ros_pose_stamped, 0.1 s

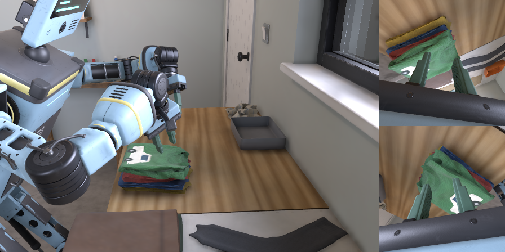R 510 -119 186, 14 38 -92, -71 -61 -36, 36. L 512 148 188, 15 -51 -84, 82 -42 40, 36. Base. Camera 605 -1059 602, -3 93 -36, 100 3 0
right_pose: {position: {x: 0.5100, y: -0.1188, z: 0.1861}, orientation: {x: -0.897, y: 0.392, z: 0.013, w: 0.204}}
right_gripper: {position: 0.0360}
left_pose: {position: {x: 0.5123, y: 0.1483, z: 0.1878}, orientation: {x: 0.839, y: 0.467, z: -0.063, w: 0.271}}
left_gripper: {position: 0.0362}
base: {forward: 0.0000, left: 0.0000, turn_left: 0.000}

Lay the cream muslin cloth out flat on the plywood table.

right_pose: {position: {x: 0.5256, y: -0.1049, z: 0.1864}, orientation: {x: -0.887, y: 0.428, z: 0.018, w: 0.172}}
left_pose: {position: {x: 0.5299, y: 0.1452, z: 0.1895}, orientation: {x: 0.819, y: 0.514, z: -0.075, w: 0.243}}
base: {forward: 0.0001, left: 0.0000, turn_left: 0.000}
